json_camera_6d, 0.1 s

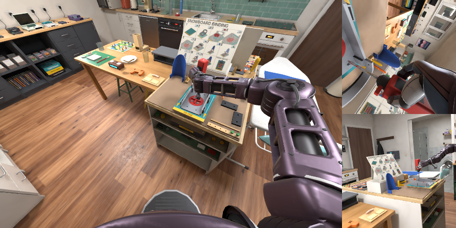R 161 -222 655, 62 -32 72, -75 -51 42, 37, tips 13 13 104, 20 62 106, 5 61 105, -8 36 47, -18 35 43. Base. Head 0 50. Camera 576, 0 -64 -77
{"arm": {"position": [0.161, -0.222, 0.655], "rotation": [-0.228, 0.800, 0.555, -0.755, -0.505, 0.419], "gripper": 0.037, "thumb": [0.013, 0.013, 0.104], "index": [0.020, 0.062, 0.106], "middle": [0.005, 0.061, 0.105], "ring": [-0.008, 0.036, 0.047], "little": [-0.018, 0.035, 0.043]}, "base": [0.000, 0.000, 0.000], "head": [0.004, 0.877]}

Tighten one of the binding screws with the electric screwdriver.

{"arm": {"position": [0.159, -0.212, 0.668], "rotation": [-0.227, 0.802, 0.552, -0.759, -0.501, 0.416], "gripper": 0.022, "thumb": [0.015, 0.041, 0.097], "index": [0.019, 0.048, 0.102], "middle": [0.004, 0.047, 0.100], "ring": [-0.008, 0.036, 0.047], "little": [-0.018, 0.035, 0.043]}, "base": [0.000, 0.000, 0.000], "head": [0.004, 0.878]}
